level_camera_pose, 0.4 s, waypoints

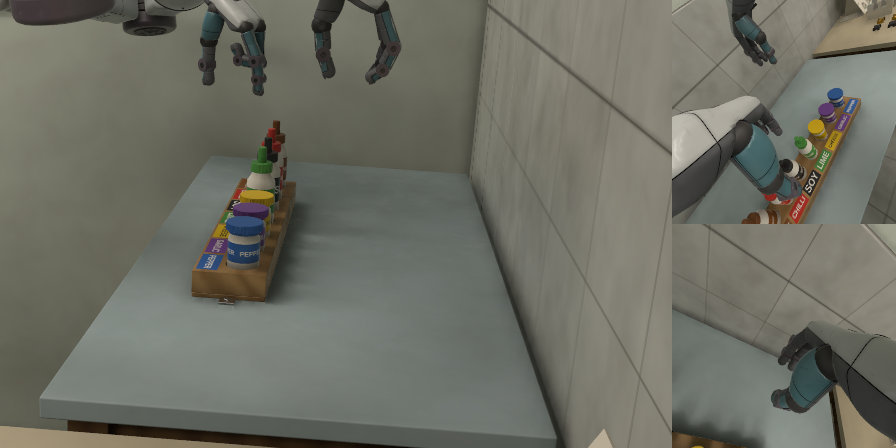R 37 217 1522, 0 100 0, 99 0 -17, 46, tips 21 24 153, 34 91 154, 9 91 154. L -158 281 1732, 0 100 0, -82 0 57, 61, tips 21 -2 153, 21 -113 155, 9 -54 93. Base. Camera 554, 2 29 96, 100 -7 0
R509554631500600500599500483046t500500500i500500500m500500500 L460570683500600500418500557061t500500500i500500500m500500500 B500500500

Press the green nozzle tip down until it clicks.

done
